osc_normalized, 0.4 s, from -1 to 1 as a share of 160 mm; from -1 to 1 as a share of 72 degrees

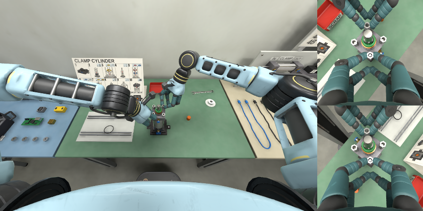R 442 -40 193, -28 35 -89, 79 61 -1, 7, tips 19 -11 130, 19 12 130, -19 5 128, -19 -5 128. L 372 39 191, 27 -35 -90, -79 -61 0, 7, tips 19 12 130, 19 -12 130, -19 -6 128, -19 5 128. Base. Head 0 54. Camera 126 0 624, 58 0 -81, 0 -100 0

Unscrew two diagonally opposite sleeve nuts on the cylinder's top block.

[0.031, 0.054, -0.001, 0.007, 0.004, 0.375, 1.00, 0.001, -0.093, 0.041, 0.000, 0.129, 0.071, 0.000, 0.097, 0.058, 0.000, -0.101, 0.053, -0.026, -0.050, 0.006, -0.005, -0.003, 0.387, 1.00, 0.001, 0.091, 0.044, 0.000, -0.145, 0.074, 0.000, -0.104, 0.057, 0.000, 0.093, 0.058, 0.000, 0.000, 0.000, 0.000, 0.000]
